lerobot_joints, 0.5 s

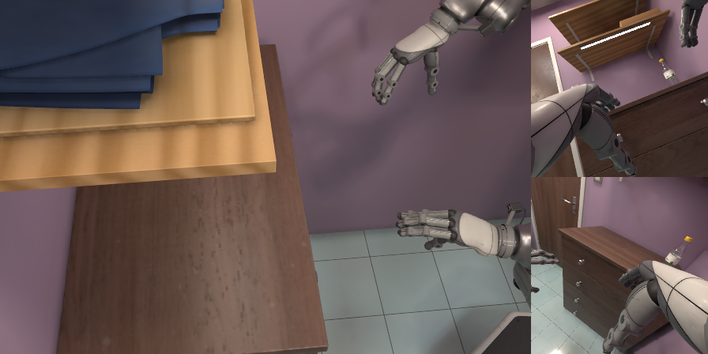R joints 37 92 -58 126 62 -26 45, 559 -345 263, 1 28 -96, 94 32 10, 104, tips 9 -10 133, 25 112 135, 7 112 135, -12 113 132. L joints 35 15 -90 89 -57 -87 119, 542 -84 134, 79 -19 -58, -60 -12 -79, 104, tips 9 10 133, 25 -113 135, 7 -112 135, -11 -112 132. Torso joints 811. Base. Camera 827 622 1150, 2 -63 -77, -100 -4 1
{"right_j1.pos": 36.7, "right_j2.pos": 91.5, "right_j3.pos": -57.9, "right_j4.pos": 126.1, "right_j5.pos": 61.8, "right_j6.pos": -25.6, "right_j7.pos": 45.3, "right_grip.pos": 100, "right_thumb_x.pos": 8.7, "right_thumb_y.pos": -10.3, "right_thumb_z.pos": 132.9, "right_index_x.pos": 24.9, "right_index_y.pos": 112.2, "right_index_z.pos": 134.7, "right_middle_x.pos": 6.7, "right_middle_y.pos": 112.2, "right_middle_z.pos": 135.5, "right_ring_x.pos": -11.6, "right_ring_y.pos": 112.7, "right_ring_z.pos": 131.8, "left_j1.pos": 35.0, "left_j2.pos": 15.1, "left_j3.pos": -90.2, "left_j4.pos": 88.6, "left_j5.pos": -57.1, "left_j6.pos": -86.6, "left_j7.pos": 119.1, "left_grip.pos": 100, "left_thumb_x.pos": 8.7, "left_thumb_y.pos": 10.1, "left_thumb_z.pos": 132.9, "left_index_x.pos": 25.0, "left_index_y.pos": -112.8, "left_index_z.pos": 134.7, "left_middle_x.pos": 6.7, "left_middle_y.pos": -112.4, "left_middle_z.pos": 135.3, "left_ring_x.pos": -11.2, "left_ring_y.pos": -112.5, "left_ring_z.pos": 131.8, "t1.pos": 811.2, "forward.pos": 0.0, "left.pos": 0.0, "turn_left.pos": 0.0}

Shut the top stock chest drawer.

{"done": true}
